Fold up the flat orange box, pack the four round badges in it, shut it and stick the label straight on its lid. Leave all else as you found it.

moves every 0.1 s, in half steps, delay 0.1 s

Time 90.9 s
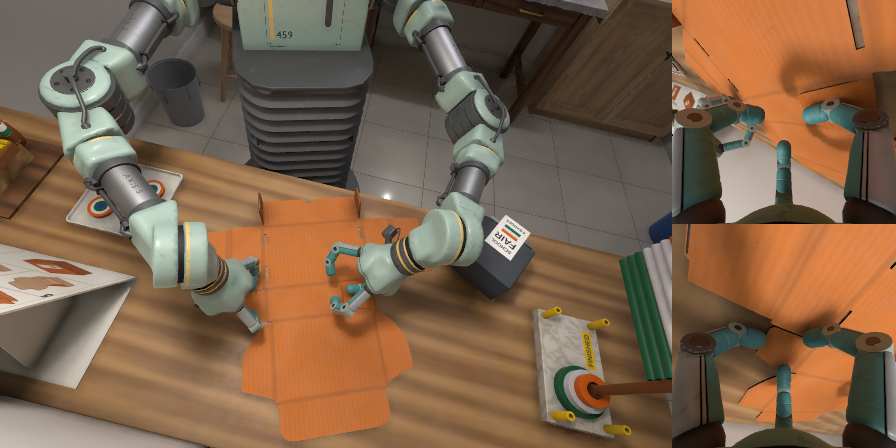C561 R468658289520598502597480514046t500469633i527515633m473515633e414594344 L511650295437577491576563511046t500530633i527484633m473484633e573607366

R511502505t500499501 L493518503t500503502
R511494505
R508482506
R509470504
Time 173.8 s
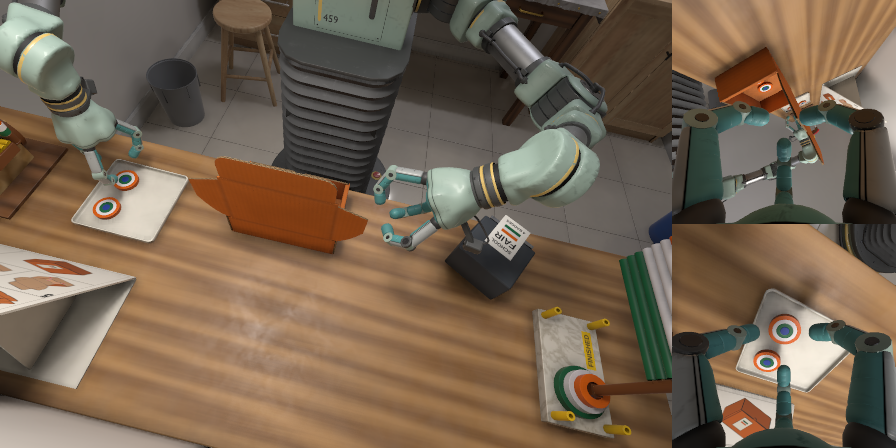C561 R396645354500600500599500483061t500462640i534520640m466519640e385578424 L526615315428569508488500401038t500527632i523487633m476487633e610594364

R503508500500432500500
R502508501500432500500
R501508498499432502500
R501508498499432502500
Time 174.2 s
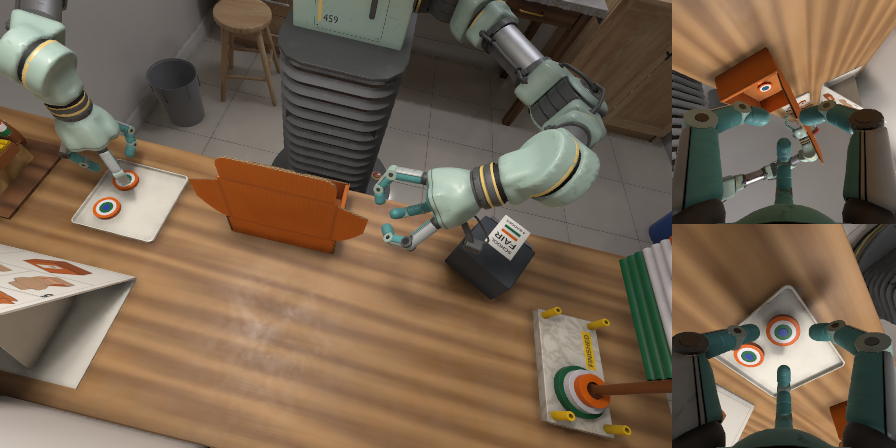C561 R396647354500600500597500526061t500462640i534520640m466519640e386578424 L526615315428569508488500401038t500527632i523487633m476487633e610594364

R501508498500432500500
R502510501502432501500
R502510501500432500500
R503512500500432500500
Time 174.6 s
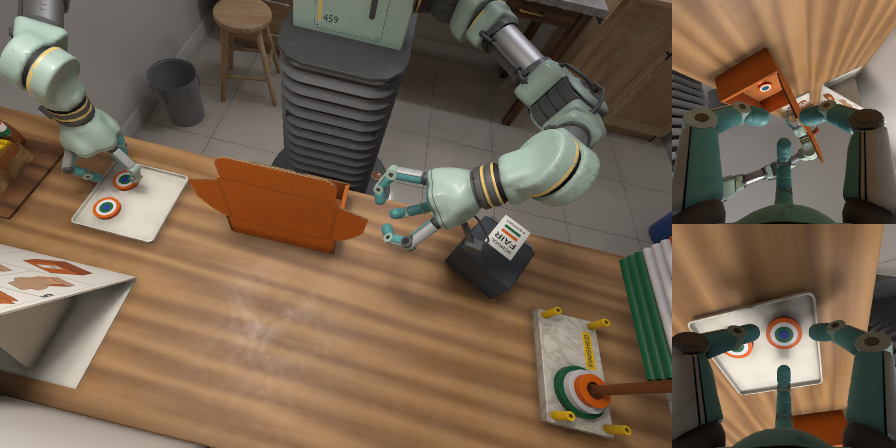C561 R396649353500600500577500564061t500462640i534520640m466519640e386578423 L526615315428569508488500401038t500527632i523487633m476487633e610594364

R502524501500444500500
R502540501500458500500
R502542501500476500500
R502534501
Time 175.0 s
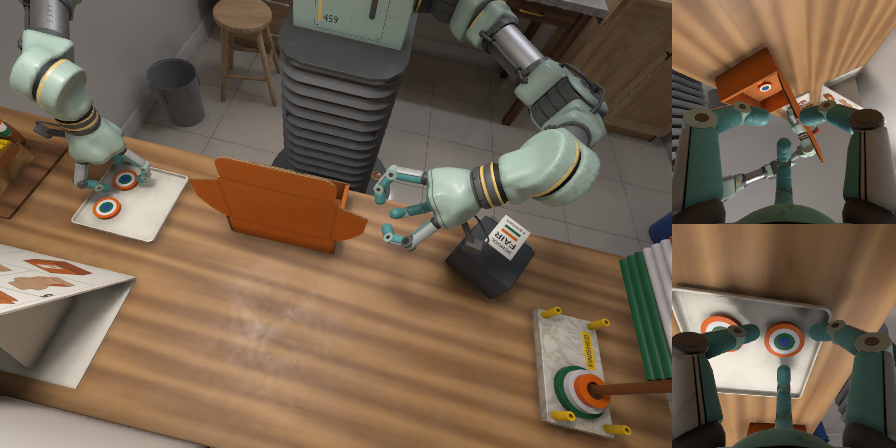C561 R396655353500600500556500583061t500462640i534520640m466519640e386580422 L526615315428569508488500401038t500527632i523487633m476487633e610594364

hold
hold
hold
Ri499500501
